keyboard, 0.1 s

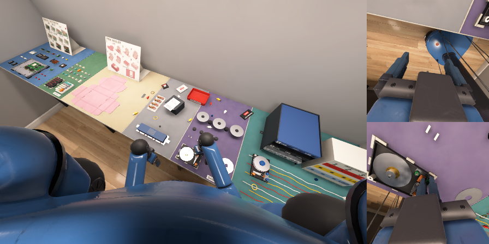R 115 784 245, 0 100 0, 95 0 30, 10. L -194 747 192, 0 100 0, 89 0 -46, 94. Base. Camera 821, 0 85 53, 100 0 0

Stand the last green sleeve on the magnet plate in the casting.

R> f2 x4
